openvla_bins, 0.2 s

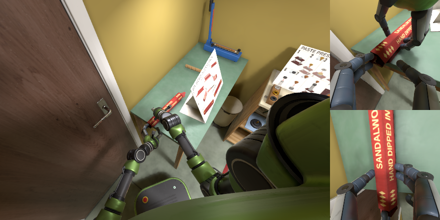R -41 40 925, -11 12 99, 71 71 -1, 42, tips 0 -30 145, 12 29 146, -12 31 147. L -81 114 889, -3 -58 81, 95 23 20, 51, tips 0 34 145, 12 -33 147, -12 -34 147. Base. Head -20 57. Camera 1660, 0 -54 -84

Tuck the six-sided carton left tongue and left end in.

128 128 128 128 128 128 56 128 128 128 128 128 128 128 128 128 128 128 128 130 128 128 101 128 128 128 128 128 128 128 128 128 128 128 128 128 128
